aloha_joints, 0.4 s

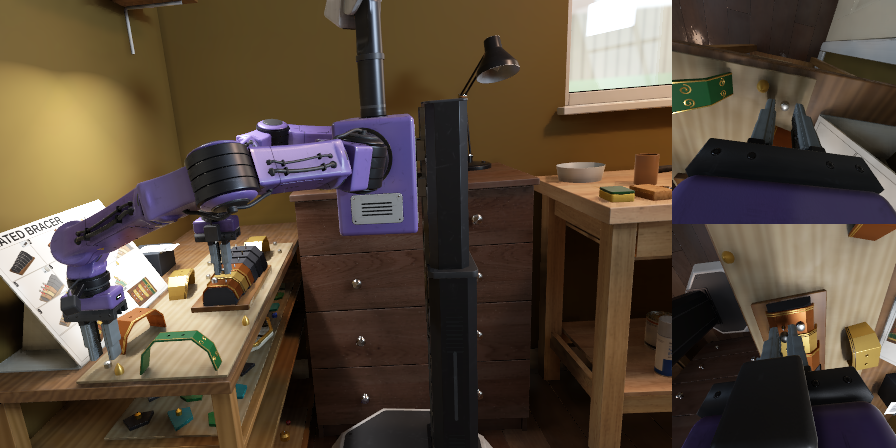R joints 100 -5 75 81 -51 -91 15, 420 129 106, 0 0 -100, 100 9 0, 13. L joints 101 57 58 79 78 82 90, 556 402 42, 0 0 -100, 100 9 0, 26. Torso joints 691. Base. Camera -12 1118 444, 15 -96 -24, -99 -13 -8
[1.766, 0.993, 1.009, 1.382, 1.357, 1.425, 1.573, 0.27, 1.742, -0.089, 1.312, 1.414, -0.884, -1.588, 0.268, 0.14, 0.691, 0.000, 0.000, 0.000]

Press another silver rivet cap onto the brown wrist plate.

[1.743, 0.982, 1.011, 1.367, 1.364, 1.404, 1.577, 0.27, 1.730, -0.090, 1.301, 1.417, -0.901, -1.571, 0.266, 0.08, 0.691, 0.000, 0.000, 0.000]
